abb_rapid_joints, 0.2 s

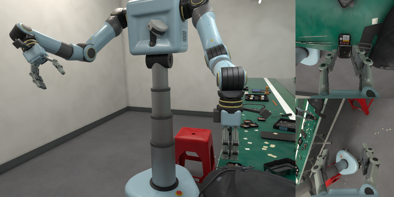R joints 50 10 60 47 -106 157, 616 -185 288, 4 63 -78, 53 -67 -52, 76. L joints 33 20 51 16 -86 -94, 523 434 51, -1 0 -100, 99 14 -1, 36. Torso joints 538. Camera 1142 469 354, -88 -43 -20, -43 90 -5
T_ROB_R: MoveAbsJ [49.8,9.5,59.6,47.4,-105.5,156.6], vmax, fine, tool0;
T_ROB_R: g_MoveTo 76.0;
T_ROB_L: MoveAbsJ [33.0,19.9,51.4,16.4,-86.2,-94.2], vmax, fine, tool0;
T_ROB_L: g_MoveTo 35.6;
Set_torso [538.2];

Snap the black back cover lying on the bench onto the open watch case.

T_ROB_L: MoveAbsJ [33.6,20.4,47.3,16.7,-82.6,-95.8], vmax, fine, tool0;
T_ROB_L: g_MoveTo 27.1;
